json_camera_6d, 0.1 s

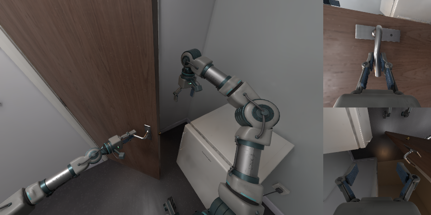R 126 -52 612, 0 74 68, -91 27 -30, 96. L -170 161 654, 72 -34 61, -5 85 53, 17. Base. Camera 1582, 0 -74 -68
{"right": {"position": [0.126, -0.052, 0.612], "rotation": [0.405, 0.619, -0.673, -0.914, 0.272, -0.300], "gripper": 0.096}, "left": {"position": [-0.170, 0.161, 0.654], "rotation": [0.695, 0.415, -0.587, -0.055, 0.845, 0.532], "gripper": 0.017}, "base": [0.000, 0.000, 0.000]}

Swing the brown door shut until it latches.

{"right": {"position": [0.125, -0.052, 0.612], "rotation": [0.405, 0.619, -0.673, -0.914, 0.273, -0.299], "gripper": 0.096}, "left": {"position": [-0.161, 0.148, 0.670], "rotation": [0.721, 0.398, -0.567, -0.052, 0.847, 0.529], "gripper": 0.000}, "base": [0.000, 0.000, 0.000]}
